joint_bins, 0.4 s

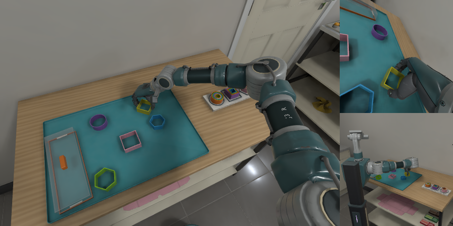R joints 86 59 -109 77 96 -31 -6, 638 -328 851, 1 -1 -100, 93 37 1, 57, tips 15 10 125, 24 82 126, 6 82 126, -10 40 65, -21 39 59. Torso joints 685. Base. Camera 231 10 1493, 36 -47 -80, -77 -64 3

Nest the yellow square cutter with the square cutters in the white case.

136 132 127 134 127 121 132 110 128 130 128 128 126 128 128 126 127 128 128 126 129 128 126 128 128 128 128
